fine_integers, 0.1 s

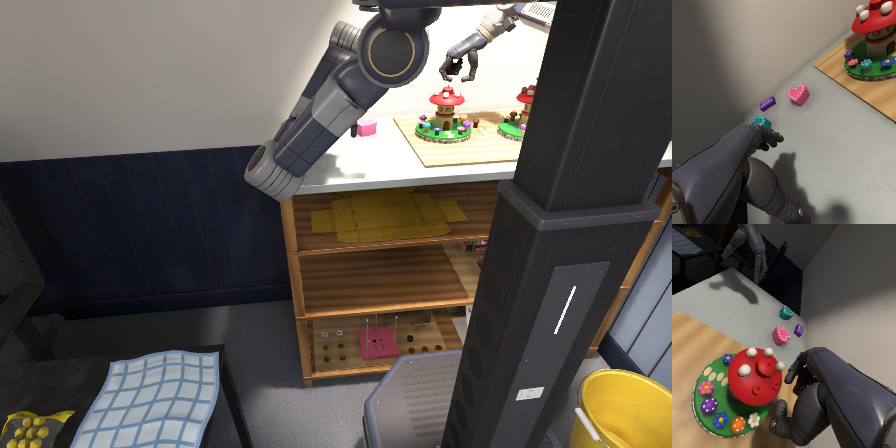R 604 -116 1010, 2 5 -100, 18 98 5, 13, tips 17 27 106, 17 67 108, 6 44 74, -10 40 66, -21 39 60. L 407 234 975, 0 0 -100, -100 0 0, 96, tips 15 12 123, 21 -106 124, 4 -106 125, -13 -107 122, -28 -104 102. Base. Camera -532 367 1303, 83 -8 -55, -11 -99 -3
60382,-11629,101040,2889,31157,796,1283,1714,2735,10650,1737,6661,10763,647,4376,7425,-1002,4000,6587,-2139,3864,5989,40696,23363,97486,22194,-22197,-16,9600,1504,1198,12309,2111,-10566,12424,401,-10620,12530,-1255,-10690,12154,-2815,-10437,10222,0,0,0

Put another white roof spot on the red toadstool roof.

60025,-13620,100279,5439,30694,1185,1271,1713,2730,10648,1721,6616,10765,644,4347,7443,-1009,3998,6597,-2109,3868,5996,40692,23378,97473,22203,-22202,-7,9600,1504,1198,12309,2111,-10566,12424,401,-10620,12530,-1255,-10690,12154,-2815,-10436,10222,-2,-4,0
